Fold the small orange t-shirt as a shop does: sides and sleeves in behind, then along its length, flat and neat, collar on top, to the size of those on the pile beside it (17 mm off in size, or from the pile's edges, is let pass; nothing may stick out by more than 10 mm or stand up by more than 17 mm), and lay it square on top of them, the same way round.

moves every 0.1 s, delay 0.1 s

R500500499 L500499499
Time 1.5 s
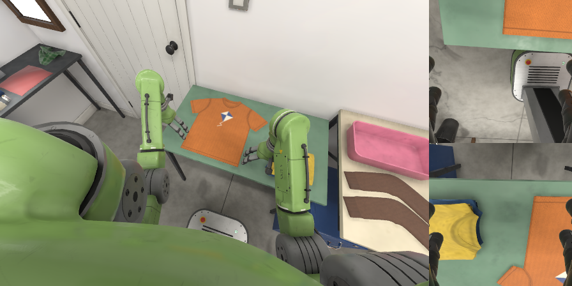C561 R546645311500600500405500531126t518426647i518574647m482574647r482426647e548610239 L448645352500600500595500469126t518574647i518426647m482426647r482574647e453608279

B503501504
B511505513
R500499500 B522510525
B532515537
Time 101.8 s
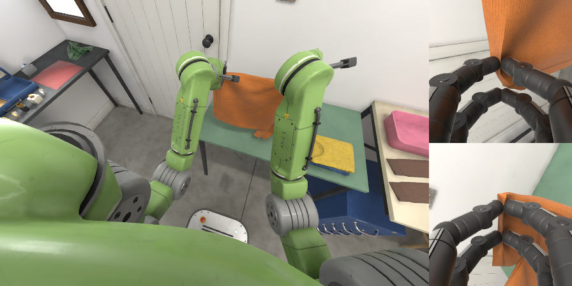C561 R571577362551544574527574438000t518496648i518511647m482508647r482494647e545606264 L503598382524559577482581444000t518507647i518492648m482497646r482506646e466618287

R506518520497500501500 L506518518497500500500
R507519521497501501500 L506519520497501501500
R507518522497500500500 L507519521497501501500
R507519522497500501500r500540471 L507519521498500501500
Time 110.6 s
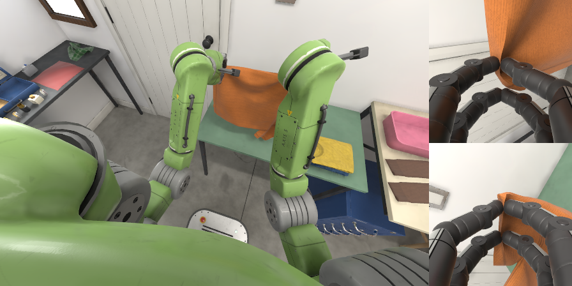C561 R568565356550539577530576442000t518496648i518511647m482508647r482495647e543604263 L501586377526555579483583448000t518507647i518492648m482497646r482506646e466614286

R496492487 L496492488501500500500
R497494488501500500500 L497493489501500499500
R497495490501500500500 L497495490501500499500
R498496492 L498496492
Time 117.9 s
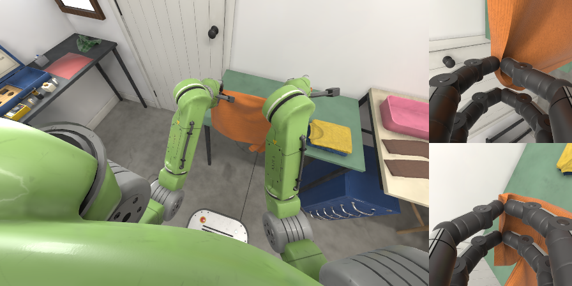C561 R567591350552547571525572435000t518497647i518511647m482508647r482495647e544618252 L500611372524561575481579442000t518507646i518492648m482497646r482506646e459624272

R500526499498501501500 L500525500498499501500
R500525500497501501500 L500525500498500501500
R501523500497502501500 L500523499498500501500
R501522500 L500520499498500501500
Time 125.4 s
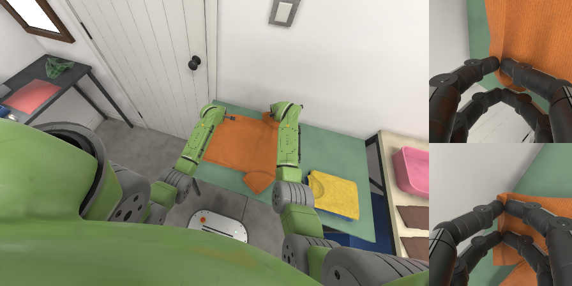C561 R580661390519573566530560426000t518497647i518512647m482508647r482494647e555622272 L507674396520575563477567429000t518507646i518492648m482497646r482506646e464631284

hold
B500500500
hold
hold
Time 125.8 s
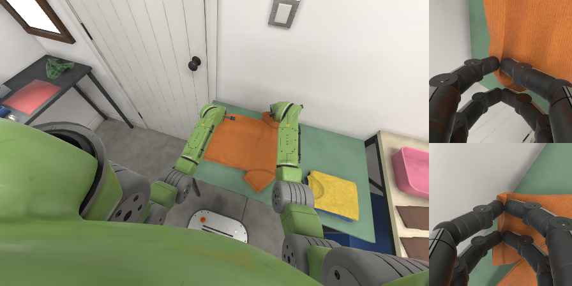C561 R580660391519572566531560426000t518497647i518512647m482508647r482494647e555622274 L508673397520574564477567429000t518507646i518492648m482497646r482506646e465631286

hold
hold
hold
Ri500459473
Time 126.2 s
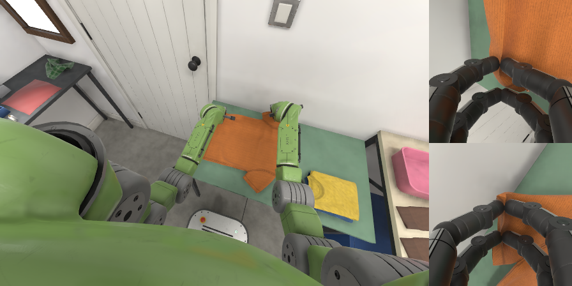C561 R580661391519573566530560426000t518497647i518512647m482508647r482494647e555622273 L507674396520575564477567429000t518507646i518492648m482497646r482506646e464631285

hold
hold
hold
hold
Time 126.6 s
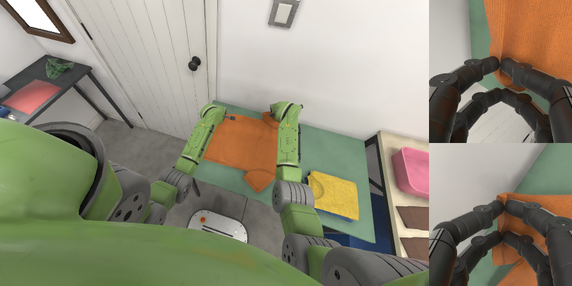C561 R580661391519573566530560426000t518497647i518512647m482508647r482494647e555622273 L507674397520575564477567429000t518507646i518492648m482497646r482506646e464631286

hold
hold
hold
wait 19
R500501500 L500500501
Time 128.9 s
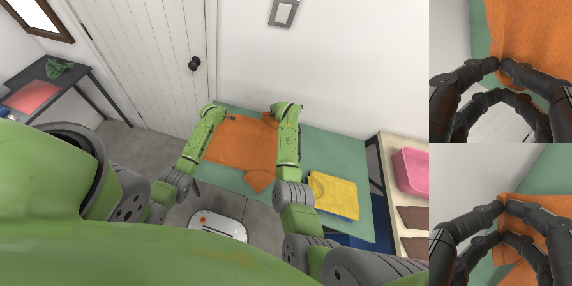C561 R580661391519573566530560426000t518497647i518512647m482508647r482494647e555622273 L507674397520575564477567429000t518507646i518492648m482497646r482506646e464631286

R501502502 L501502502
R502504504 L501504503
R502505505500500501500 L501505504
R502507505500499501500 L501506505
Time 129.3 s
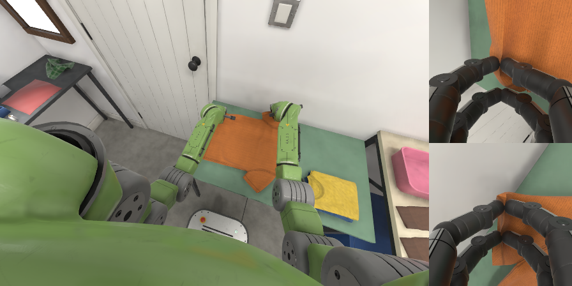C561 R580663393519573566530560426000t518497647i518512647m482508647r482494647e556622275 L508676398520575563477567429000t518507646i518492648m482497646r482506646e465631287

R503507506 L502506506
R503508506 L502507506
R503507507501500501500 L502506507
R503508506 L502508506
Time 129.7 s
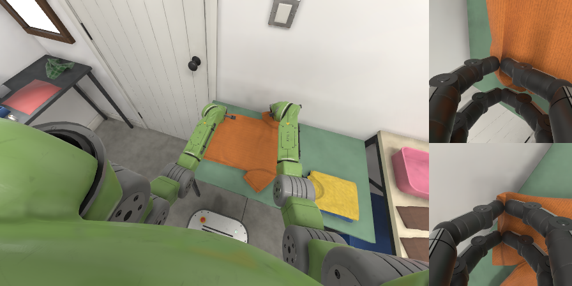C561 R582667396517573566530560426000t518497647i518512647m482508647r482494647e557621278 L509679401520575563477567429000t518507646i518492648m482497646r482506646e466630290

R503506506 L502506506
R502506505500499501500 L501506505
R502505505 L501504505
R502504504 L501504503
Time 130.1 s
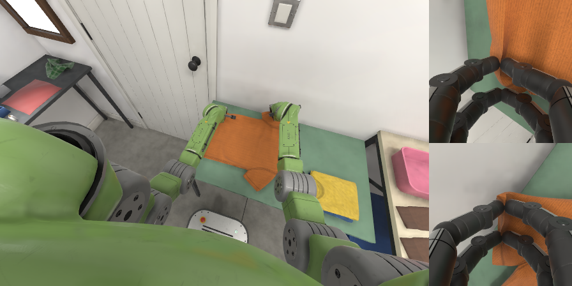C561 R583670399516573567530561426000t518497647i518512647m482508647r482494647e558620281 L510682404520575563477567429000t518507646i518492648m482497646r482506646e467630293

R501503502 L501503502
R500501501
L500499500
hold
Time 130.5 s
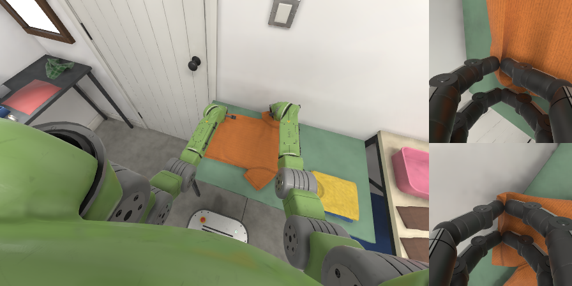C561 R583671400516573567530561426000t518497647i518512647m482508647r482494647e558619282 L510683405520575564477567429000t518507646i518492648m482497646r482506646e468630294

hold
hold
L500499499
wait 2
R499497497500501499500 L500499498
R498495495500502498500 L499498497
R497495493500503497500 L499498497499500500500
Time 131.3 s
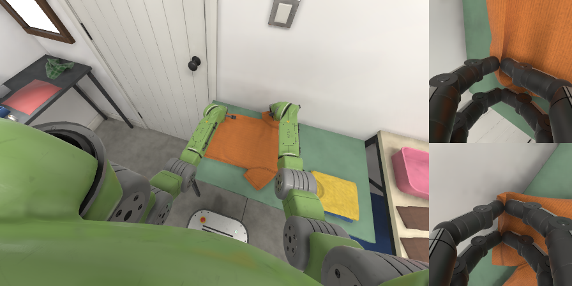C561 R583670399518573566530560426000t518497647i518512647m482508647r482494647e557620281 L510683405520575564477567429000t518507646i518492648m482497646r482506646e467630293

R497494493499504497500 L499498496
R497494492499505497500 L499498496499500500500
R497492492499505496500 L498499496
R496494490499505496500 L498499496499500501500
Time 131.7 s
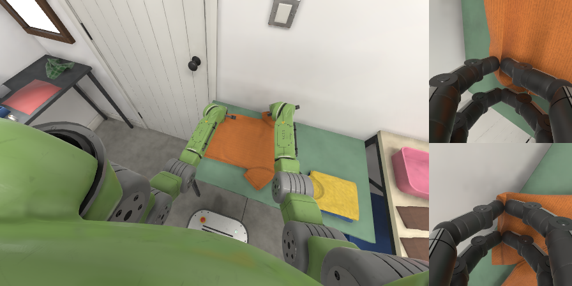C561 R582668396526572564528558423000t518497647i518512647m482508647r482495647e555621279 L510682404520575562477566428000t518507646i518492648m482497646r482506646e467630293

R496493489499506495500 L499498496498500501500
R495493488499506495500 L499497496
R496493488499506495500 L499498495498500500500
R495494487499508496500 L499498495
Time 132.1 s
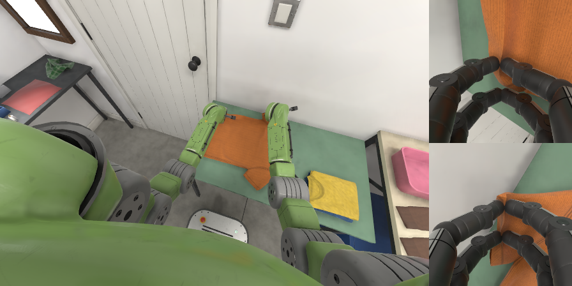C561 R580665391536571560525555420000t518497647i518512647m482508647r482495647e551622276 L509682402520577560477563426000t518507646i518492648m482497646r482506646e467629293

R495494486499509497500 L498499495498500501500
R494495485499510497500 L498499495498500501500
R494494484499511498500 L499499496498500501500
R494495483498511498500 L499498496498500501500
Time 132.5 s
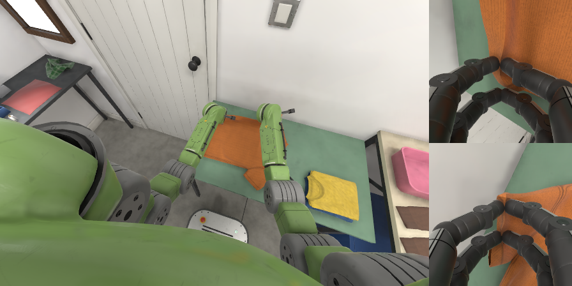C561 R578663385547570553515553417000t518497647i518512647m482508647r482495647e548623274 L508682400519579558476561425000t518507646i518492648m482497646r482506646e467629292

R494495483498511498500 L499498495498500501500
R494497482499512498500 L499499495498500500500
R493498481499512498500 L499499495497500500500
R493499480499511500500 L498499495
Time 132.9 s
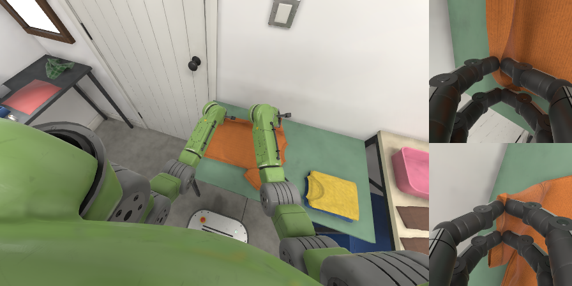C561 R576661377557569543502552414000t518497647i518512647m482508647r482495647e545623273 L508682399518581555475558422000t518507646i518492648m482497646r482506646e467629292

R493500481501511502500 L499499495498500501500
R494503480502512503500 L499499495
R494505479502511504500 L499499496498500501500
R494506480502511505500 L499501495
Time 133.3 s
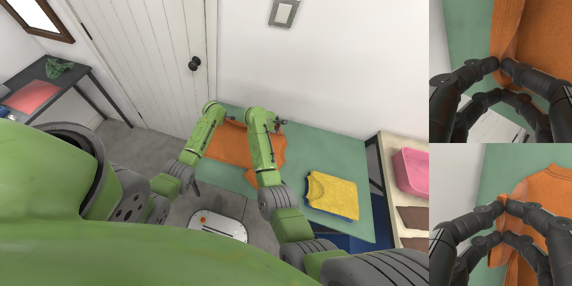C561 R573663368561571535486553417000t518497647i518512648m482508647r482495647e544624269 L507682397517583553475556421000t518507646i518492648m482497646r482506646e467629292

R494507481502511504500 L499500495499500500500
R494508482503511504500 L499500495499500500500
R495509482503510504500 L498500496498500501500
R496509484503509505500 L499501496
